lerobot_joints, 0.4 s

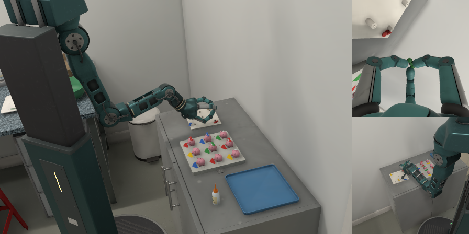R joints 38 4 97 -14 -68 9, 455 -363 91, 61 -74 -26, 29 -10 95, 11, tips 0 -14 136, 13 8 137, -11 6 136. Torso joints 706. Base. Camera -816 -923 943, 72 44 -53, 46 -88 -11
{"j1.pos": 38.1, "j2.pos": 3.9, "j3.pos": 97.4, "j4.pos": -13.7, "j5.pos": -68.5, "j6.pos": 8.6, "grip.pos": 8, "thumb_x.pos": 0.0, "thumb_y.pos": -13.9, "thumb_z.pos": 136.1, "index_x.pos": 13.0, "index_y.pos": 7.5, "index_z.pos": 136.6, "middle_x.pos": -11.2, "middle_y.pos": 6.5, "middle_z.pos": 135.9, "t1.pos": 706.2, "forward.pos": 0.0, "left.pos": 0.0, "turn_left.pos": 0.0}

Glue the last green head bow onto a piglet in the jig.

{"j1.pos": 47.1, "j2.pos": 6.3, "j3.pos": 99.3, "j4.pos": -20.6, "j5.pos": -72.5, "j6.pos": -37.1, "grip.pos": 0, "thumb_x.pos": 0.0, "thumb_y.pos": -13.9, "thumb_z.pos": 135.5, "index_x.pos": 10.1, "index_y.pos": 5.6, "index_z.pos": 134.8, "middle_x.pos": -9.2, "middle_y.pos": 6.0, "middle_z.pos": 134.8, "t1.pos": 706.1, "forward.pos": 0.0, "left.pos": 0.0, "turn_left.pos": 0.0}
